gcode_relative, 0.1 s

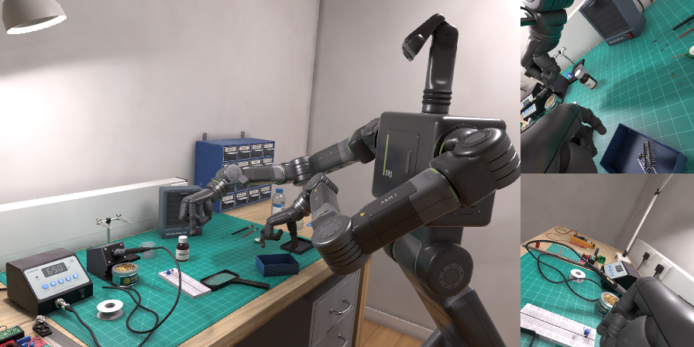R 570 -202 120, 17 40 -90, 81 46 36, 0, tips 22 44 80, 18 47 124, 6 44 74, -10 40 66, -22 38 60. L 321 -187 78, 7 5 -100, -92 39 -4, 45, tips 15 -6 120, 14 -90 123, 6 -44 74, -10 -40 66, -22 -39 60. Camera 574 897 502, -17 -97 -18, -99 16 7

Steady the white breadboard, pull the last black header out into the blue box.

T2 G91 G1 X6.2 Y17.8 Z10.8 A0.4 B-3.2 C-1.6 S56.0
T2 M100 (thumb) 0.9 0.9 -0.3
T2 M100 (index) 0.4 -1.6 -0.1
